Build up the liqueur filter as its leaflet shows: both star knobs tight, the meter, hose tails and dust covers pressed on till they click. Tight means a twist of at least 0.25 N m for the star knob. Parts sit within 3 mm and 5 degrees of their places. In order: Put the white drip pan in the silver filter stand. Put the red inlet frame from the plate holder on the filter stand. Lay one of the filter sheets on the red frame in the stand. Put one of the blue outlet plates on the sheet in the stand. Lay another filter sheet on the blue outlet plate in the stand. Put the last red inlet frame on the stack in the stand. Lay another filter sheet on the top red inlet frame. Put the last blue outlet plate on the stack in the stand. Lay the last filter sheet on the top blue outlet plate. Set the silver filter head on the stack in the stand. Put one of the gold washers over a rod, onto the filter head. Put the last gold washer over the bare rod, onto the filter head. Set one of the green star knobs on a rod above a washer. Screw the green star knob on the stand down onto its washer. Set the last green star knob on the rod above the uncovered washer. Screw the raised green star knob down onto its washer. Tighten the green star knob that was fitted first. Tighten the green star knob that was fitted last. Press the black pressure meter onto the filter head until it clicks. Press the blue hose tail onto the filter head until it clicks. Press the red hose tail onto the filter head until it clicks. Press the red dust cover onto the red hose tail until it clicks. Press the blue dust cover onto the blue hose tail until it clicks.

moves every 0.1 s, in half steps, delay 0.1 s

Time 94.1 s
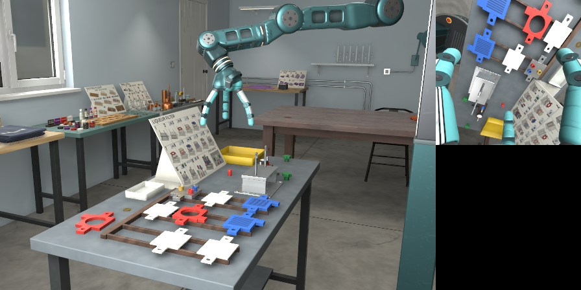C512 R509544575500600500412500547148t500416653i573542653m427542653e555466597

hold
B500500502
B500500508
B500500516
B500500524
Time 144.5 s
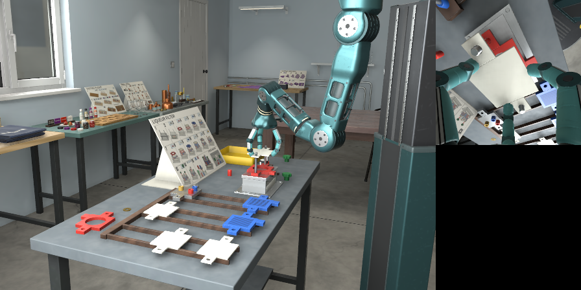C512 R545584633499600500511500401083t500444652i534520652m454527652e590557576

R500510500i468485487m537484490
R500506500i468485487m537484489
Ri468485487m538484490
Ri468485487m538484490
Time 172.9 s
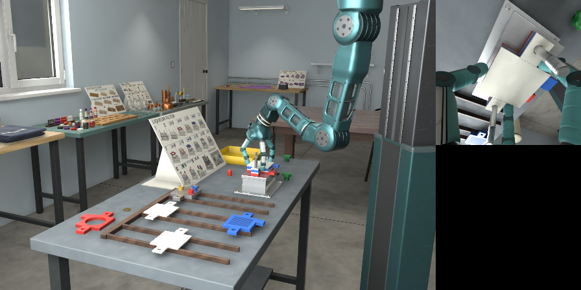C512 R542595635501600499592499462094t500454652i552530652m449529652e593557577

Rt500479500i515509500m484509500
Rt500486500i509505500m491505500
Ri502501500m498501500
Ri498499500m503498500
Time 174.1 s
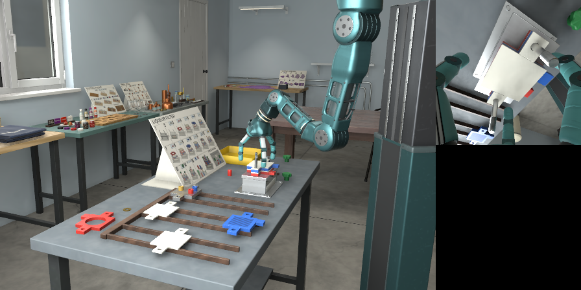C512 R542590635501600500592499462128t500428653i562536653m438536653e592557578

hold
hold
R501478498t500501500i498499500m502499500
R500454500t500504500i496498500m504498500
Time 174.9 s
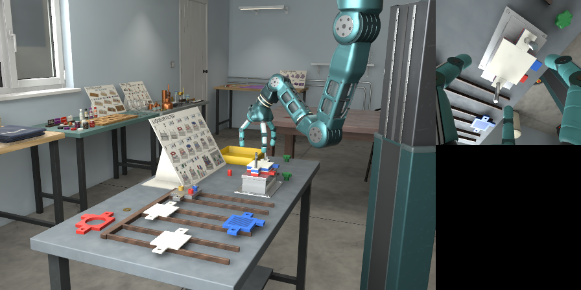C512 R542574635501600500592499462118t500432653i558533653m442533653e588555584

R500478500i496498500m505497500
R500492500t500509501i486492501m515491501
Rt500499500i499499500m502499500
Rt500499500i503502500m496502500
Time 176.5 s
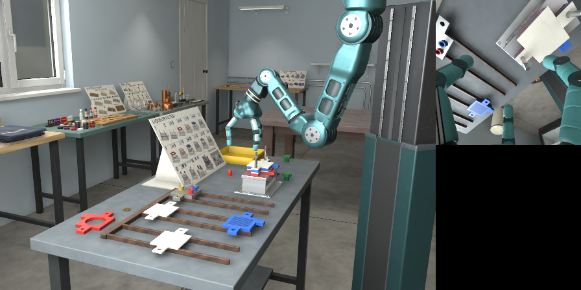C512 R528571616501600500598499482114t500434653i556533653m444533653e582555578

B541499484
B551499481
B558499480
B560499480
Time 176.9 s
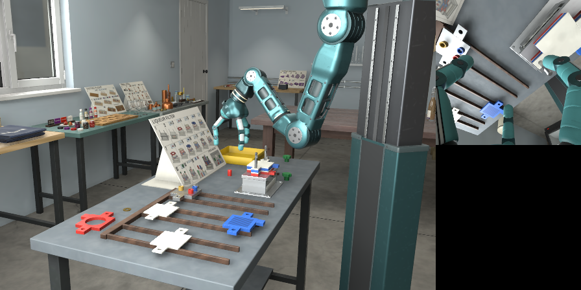C512 R514571615501600500597499478114t500434653i556533653m444533653e569555575

B557499480
B549499483
B537499487
B522500493
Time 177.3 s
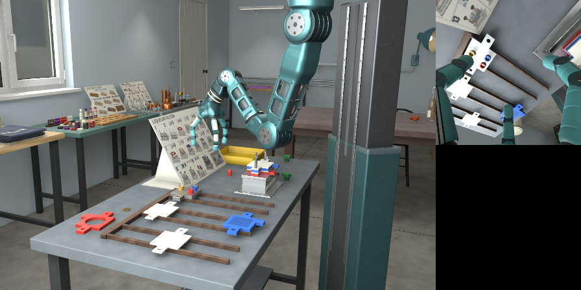C512 R493572615502600500596498472114t500434653i556533653m444533653e544555571

hold
hold
hold
hold
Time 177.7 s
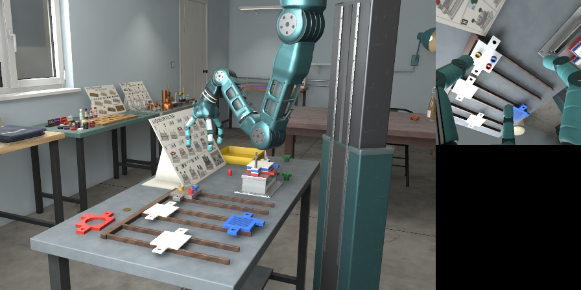C512 R492571615501600499596498471114t500434653i556533653m444533653e542555571

hold
hold
hold
hold
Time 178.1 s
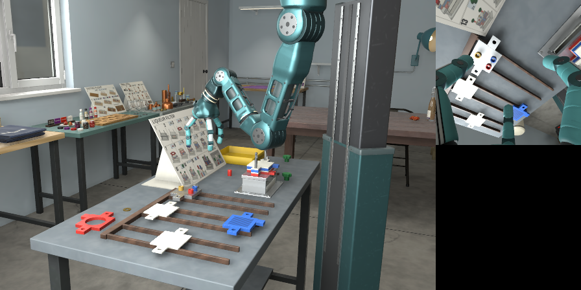C512 R492572615502600499596498471114t500434653i556533653m444533653e542555571

R485500485500494500500
R462502469500486500500
R439502449500478500500
R423504436500474500500
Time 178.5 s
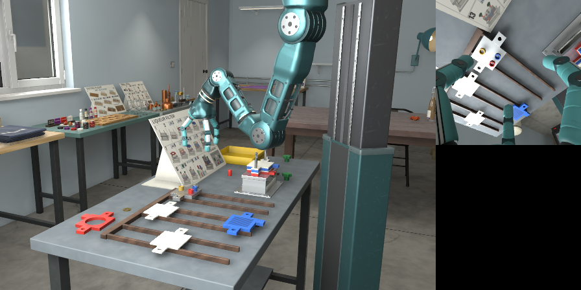C512 R485572609502600500598498480114t500434653i557533653m444533653e539554570

R412504426499470502500
R410504423499468502500
R410502423499468502500
R409502424499468502500
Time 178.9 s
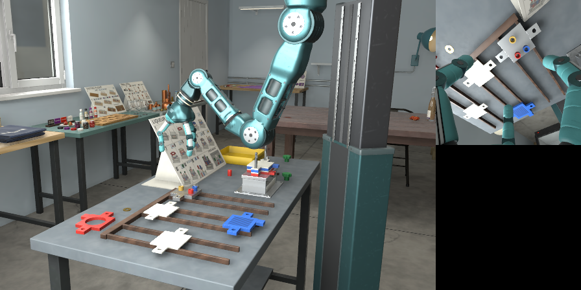C512 R468573595502600500600498500114t500434653i557533653m444533653e533553568

R407504423499468502500
R405504422499468502500
R408504422498466504500
R408502422498466504500
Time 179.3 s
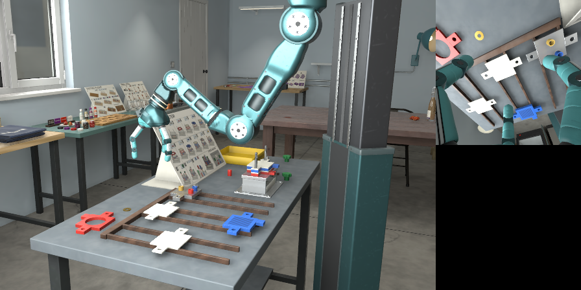C512 R449573578502600500597498523114t500434653i557533653m444533653e521549565

R407502423499468502500
R407504423499468502500
R407504423498468504500
R409504424500468504500
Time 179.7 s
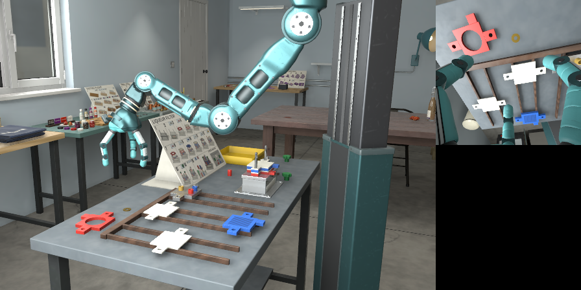C512 R427574560501600500587499549114t500434653i557533653m444533653e503538559

R417502431501470503500
R427502441499474502500
R446500457498482504500
R464500474498488504500
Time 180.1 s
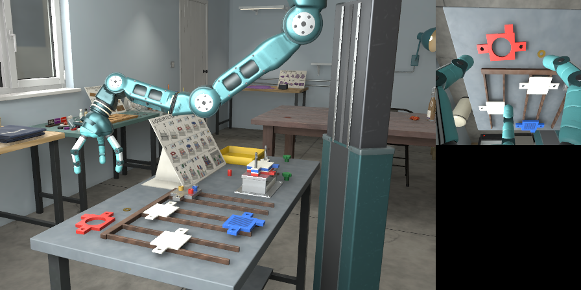C512 R412575547501600500577499564114t500434653i557533653m444533653e490524555

R482500488
R493498496499498502500
hold
hold
hold
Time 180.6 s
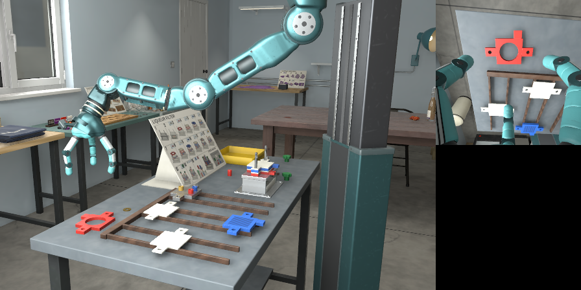C512 R409575545500600500575500566114t500434653i557533653m444533653e488521554

R500508500e500510500
R500522500e500522500
R502536501e500536500
R500546500e500542500
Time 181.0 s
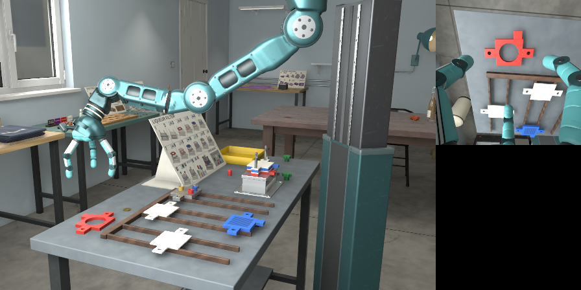C512 R409578545500600500575500566114t500434653i557533653m444533653e488524554

R500554500e500544500
R500550500e500542500
R500542500e500540500
R500538500e500540500
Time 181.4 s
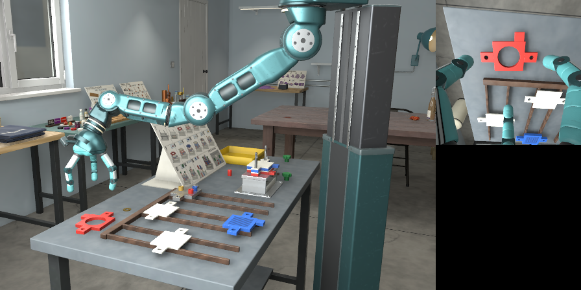C512 R409589545500600500575500566114t500434653i557533653m444533653e489533554

R500538500e500540500
R500538500e500540500
R500540500e500540500
R500538500e500540500
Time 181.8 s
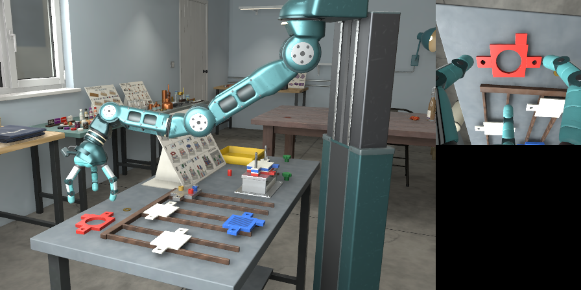C512 R409597545500600500575500566114t500434653i557533653m444533653e489541554

R500538500e500540500
R500532500e500540500
R500522500e498534499
hold
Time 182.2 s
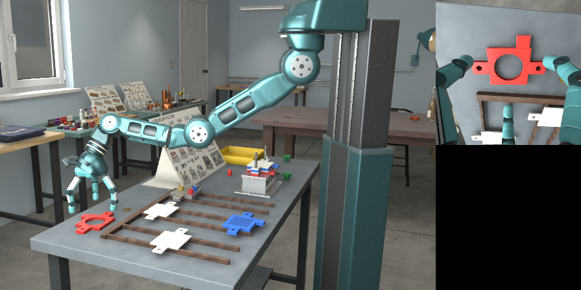C512 R409605545500600500575500566114t500434653i557533653m444533653e488551554

hold
hold
hold
hold
R500516500
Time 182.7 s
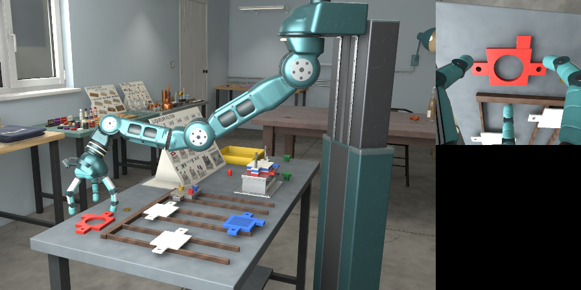C512 R409605545500600500575500566114t500434653i557533653m444533653e488552554

R499532502
R501542503
R499540502
R499536502
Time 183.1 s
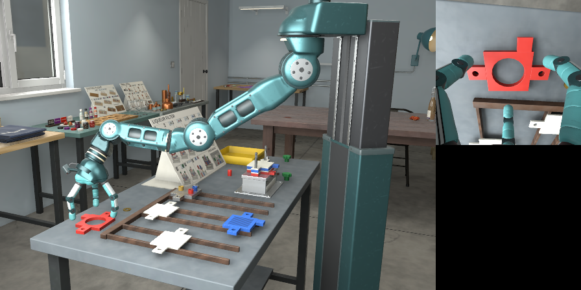C512 R409612546500600500575500566114t500434653i557533653m444533653e488552554

R499530502
R500518500
R500508500
R500502500
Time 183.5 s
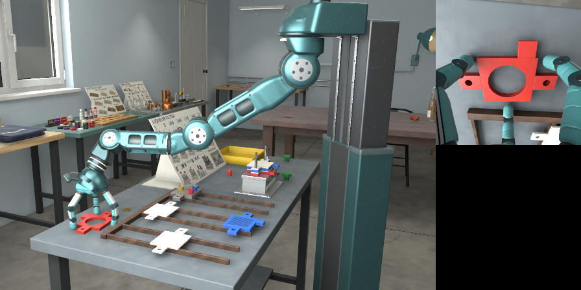C512 R409617546500600500575500566114t500434653i557533653m444533653e488551554

hold
hold
hold
R505502498t500508500i496498500m504498500
R508502498t500513500i491495500m509495500
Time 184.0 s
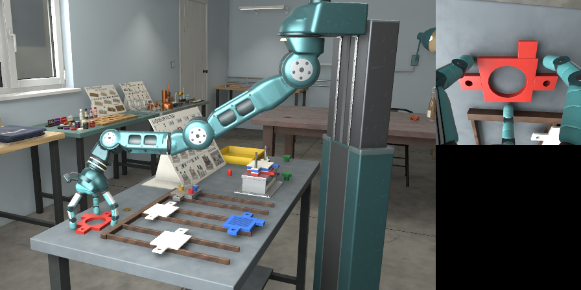C512 R409617546500600500575500566114t500434653i557533653m444533653e488552554

R511502497t500513500i490494500m510494500
R511502497t500507500i490494500m510494500
Rt500492500i501500500m510494500
Rm510494500
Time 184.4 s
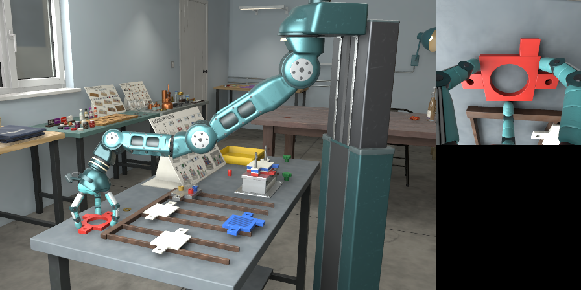C512 R411617545500600500575500566095t500445653i550529653m453527653e490554554

R501502498m510494500
Rm510494500
Rm510494500
Rm511494500
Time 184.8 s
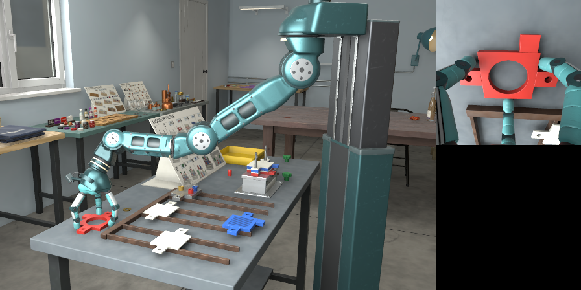C512 R411617545500600500575500566094t500437653i551530653m463522653e490555554

Rt500509500i493496500m506497499
Rt500521499i479488498m517490494
Rt500531496i466480493m528484487
Rt500529495i465480491m533481484
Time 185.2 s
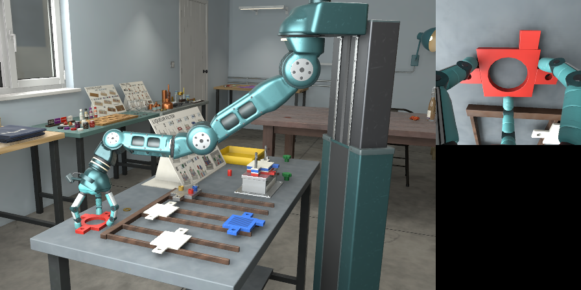C512 R411617545500600499575500566086t500443653i549528653m465520653e490554554

hold
hold
hold
R500496500e498492499
R500484500e498480499
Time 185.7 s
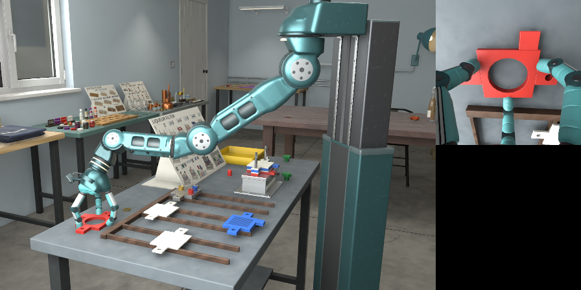C512 R411617545500600500575500566083t500445653i547527652m466520652e490554554

R498468499e498468499
R500456500e500460500
R500446500e500456500
R500442500i466482491e500456500
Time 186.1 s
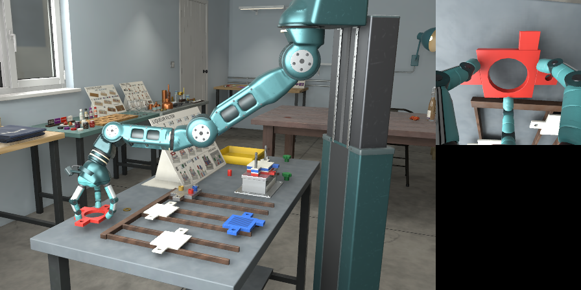C512 R411608545500600500575500566083t500445653i547527652m466520652e490546554

R500448500i466482491e500456500
R500456500i465482491e500456500
R500460500i465482492e500456500
R500458500i465482491e498456499
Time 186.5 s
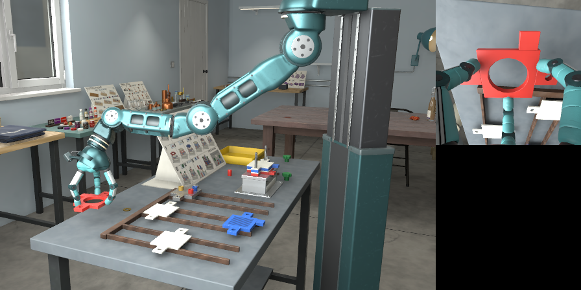C512 R411598545500600500575500566083t500445653i547527652m466520652e490537554

R500456500i465482491e500456500
R500456500i465482491e500456500
R500456500i465483491m532482485e500456500
R500454500i465483491m532482485e500456500
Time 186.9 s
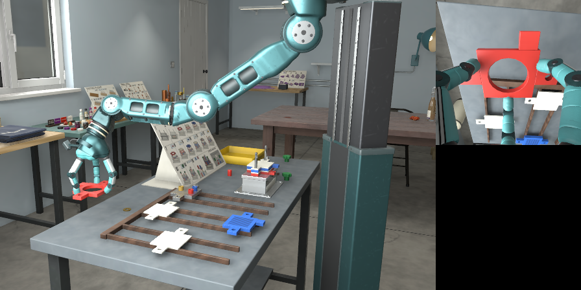C512 R411590545500600500575500566083t500445653i547527652m466520652e490530554

R500456500i465483491e500456500
R502456501i465483491m533482485e500456500
R500456500i465483491m533482485e500454500
R500462500i465483491m533482485e498454499
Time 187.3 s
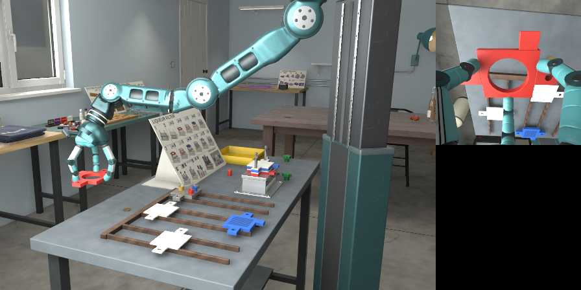C512 R411579545500600500575500566083t500445653i547527652m466520652e490518554

R500476500i465483491m533482485e498462499
R500488500i465483491m533482485
R500496500i465484491m533482485
Ri465484491m533482485
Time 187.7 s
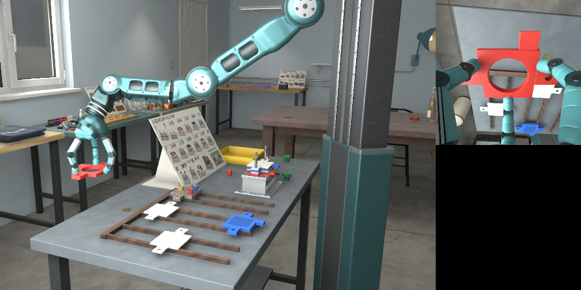C512 R411576545500600500575500566083t500445653i547527652m466520652e490513554

Ri465484491m533482485
Ri464484491m533482485
R502498501500498500500i464484491m533482485
R518496512500488500500i464484491m533482485
R538496527502474501500i464484491m533482485
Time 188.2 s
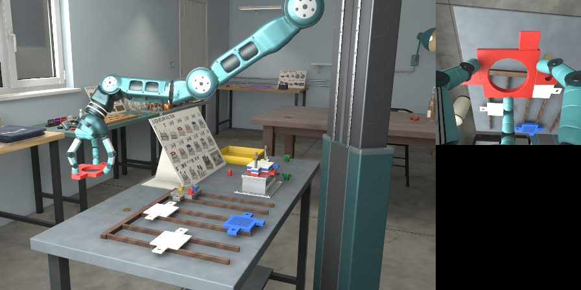C512 R412575546500600500573500569083t500445653i547527652m466520652e491515555

R565494544500458500500i464484491m533482485
R586490559501444498500i464485491m533482485
R599490569501434498500i464485491m533483485
R602490572500430500500i464485491m533483485
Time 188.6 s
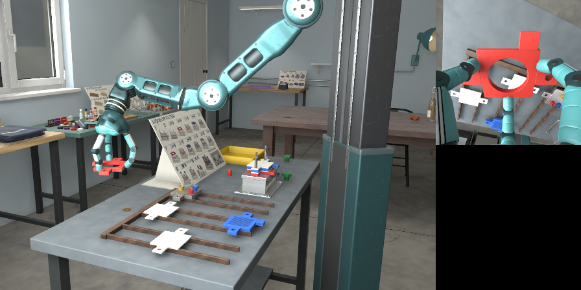C512 R426574555499600501548500588083t500445653i547527652m466520652e499522559

R595490578502436513500i464485491m533483485
R585488584506448528500i464485491m533483485
R578484587515464544500i464485491m533483485
R575478590525474559500i464485491m533483485
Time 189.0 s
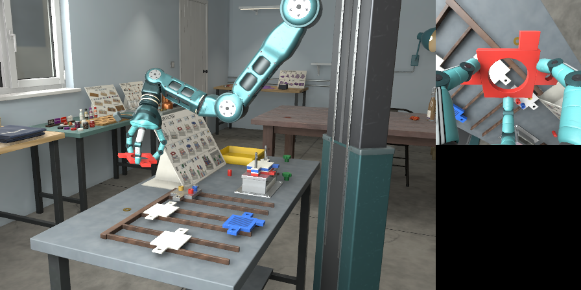C512 R447571574478598503505498600083t500445653i547527652m466520652e518536567

R577476589541476560500i464485491m533483485
R582476589556472552500i464485491m533483485
R582480580570466535500t500526495i464486491m533482484
R578486566579460517500i464486491m533482484
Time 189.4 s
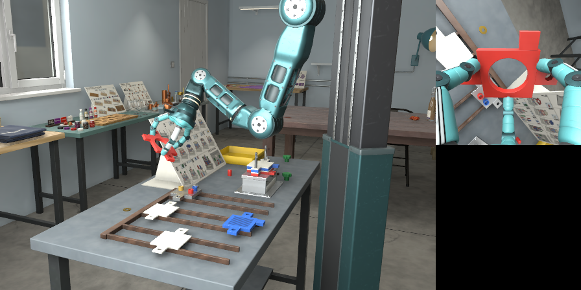C512 R463566593441576526490461592083t500445653i547527652m466520652e543546562

R572494552583456501500i464486491m533482484
R567498540580452486500i464486492m533482485
R562502533577450471500i464486492m533482485
R557504530573450460500i464486492m533482485
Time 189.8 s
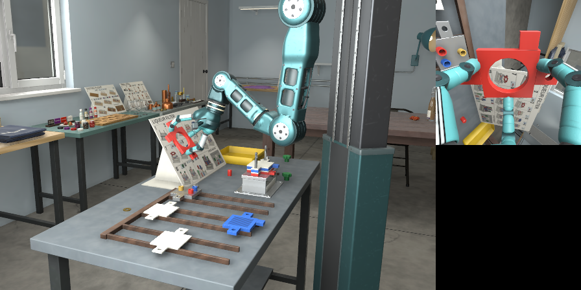C512 R475564602433561541465424555083t500445652i547527652m466520652e554548555

R550504529567450452500i464486492m533482485
R545504531561452444500i464486492m533482485
R543504539554452436500i464486492m534482485
R546504545546454430500i464486492m534482485
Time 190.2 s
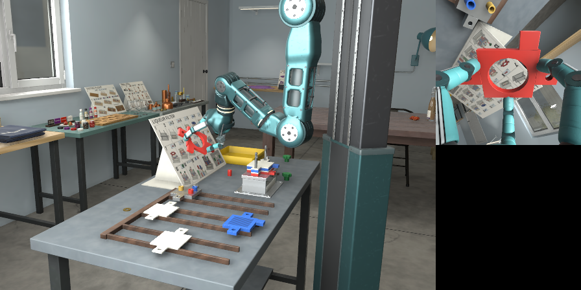C512 R487566609440566546423436492083t500445652i547527652m466520652e558548551

R559506552534460423500i464486492m534482485
R575510558519466417500i464486492m533482485
R593514559501472421500i464486492m533483485
R606518556485480431500i464486492m534482485
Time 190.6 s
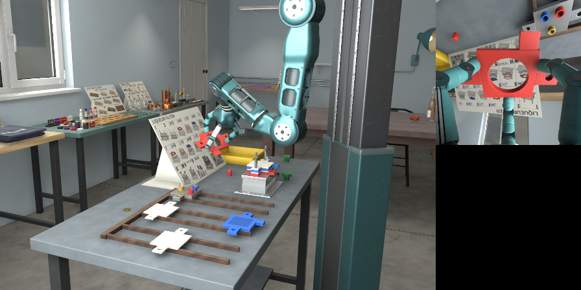C512 R501568619466582545408482464083t500445652i547527652m466520652e554548554

R614520549471486444500i464487492m534482485
R619520545460488456500i464487492m534482485
R613518542452486470500i464487492m533483485
R605514540451482481500t500525496i464487492m533483485
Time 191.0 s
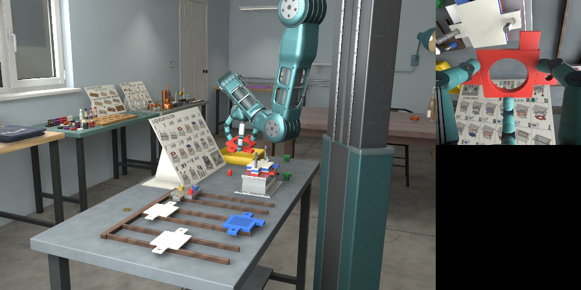C512 R529573629496599516412504452083t500445652i547527652m466520652e550546564

R583510535465478488500i464487492m534483485
R558504531485478494500i464487491m534482484
R531502519498484499500i464487491m534482484
R511500508503492499500i464487492m533483485
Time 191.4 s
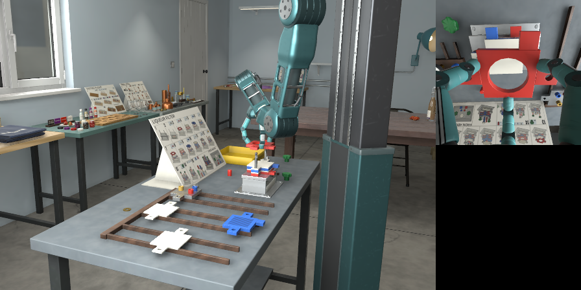C512 R542575635499600499420499440083t500445652i547527652m466520652e551545569

Ri464487492m533483485
Ri464487492m533483485
Ri464487491m534482484
Ri464487491m534482484
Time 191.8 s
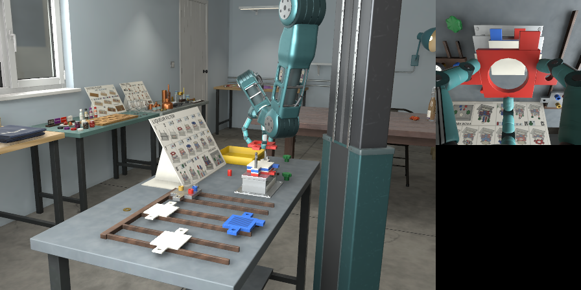C512 R542575635500600500421500439083t500445652i547527652m466520652e551545569

Ri464487492m534483485
R500504500i464488492m533483485
R498508499i464488492m533483485
R498510499i463488491m534483484
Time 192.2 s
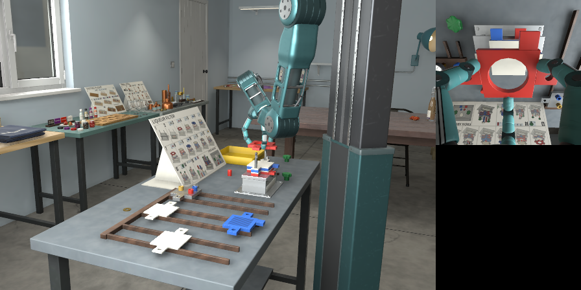C512 R542575635500600500421500439083t500445652i547527652m466520652e551546569

R500510500i463488491m534483484
R500510500i463488491m534483484
R500508500i464488492m533483485
R500508500i464488492m533483485
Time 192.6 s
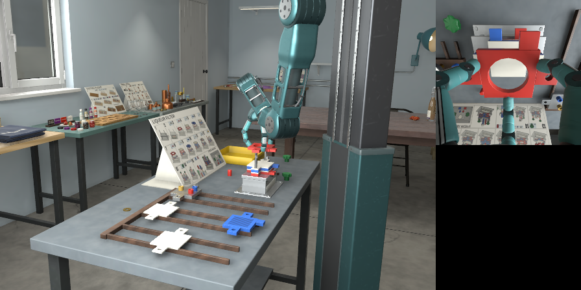C512 R542578635500600500421500439083t500445652i547527652m466520652e552546568

R500510500i463488491m534483484
R500510500i463488491m534483484
R500508500i463488491m534483484
Rt499524496i463488492m533483485
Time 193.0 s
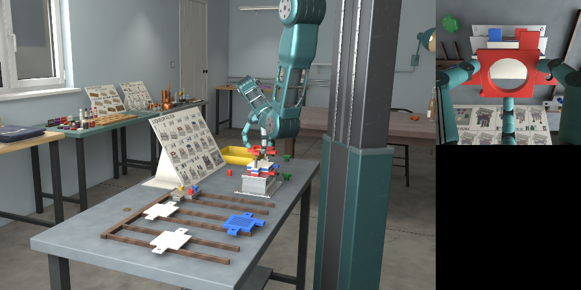C512 R542580635500600500421500439083t500445652i547527652m466520652e552546567

Ri463488492m533483485
R500500500i463488491m534483484
Ri463489491m534483484
Ri464489491m534483484
R500506500i464489492m534483485
R500510500i464489492m533483485
R498512499i464489492m534483485
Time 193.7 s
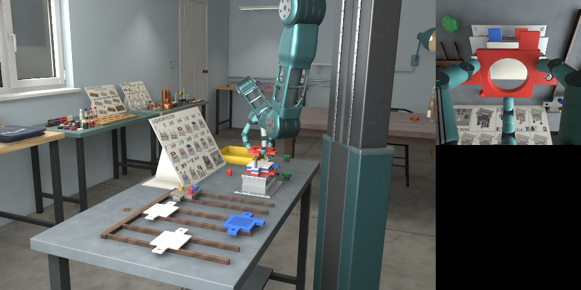C512 R542581635500600500421500439083t500445652i547527652m466520652e552546567

R498512499i464489492m534483485
R500512500i464489492m534483485
R500510500i464489492m534483485
Ri464489492m534483485
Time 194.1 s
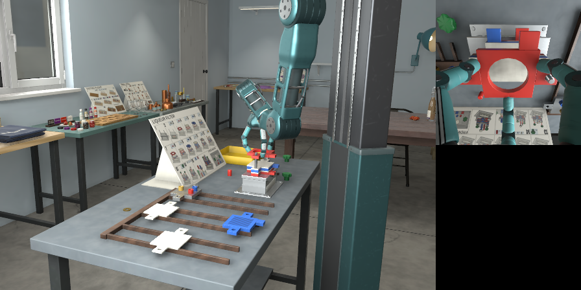C512 R542583635500600500421500439083t500445652i547527652m466520652e552546566

Ri464489492m534483485
Ri464489492m534483485
Ri464489492m534483485
R501504498i464489492m534483485
R501522498i464490492m534483485
R500540500i464490492m534483485
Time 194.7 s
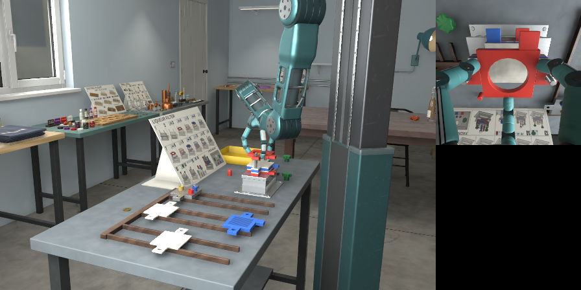C512 R542585635500600500421500439083t500445652i547527652m466520652e553546566

R500540500i464490492m534483485
R500528500t499524497i463490492m534483485
R500514500t499524497i463490492m534483485
Rt499524497i464490492m534483485
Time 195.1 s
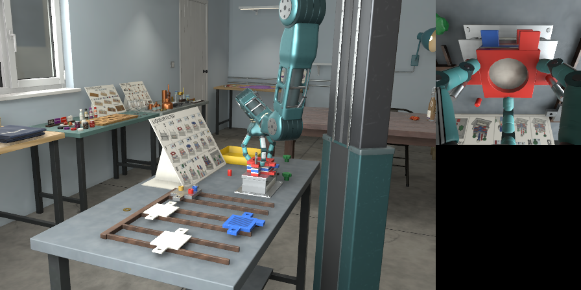C512 R542592635500600500421500439083t500445652i547527652m466520652e553547564

Ri464490492m534483485
Ri464490492m534483485
Rt499517498i474492496m525487491
Rt500505500i492498500m508496499
Rt500499500i501500500m499500500
Rt500499500
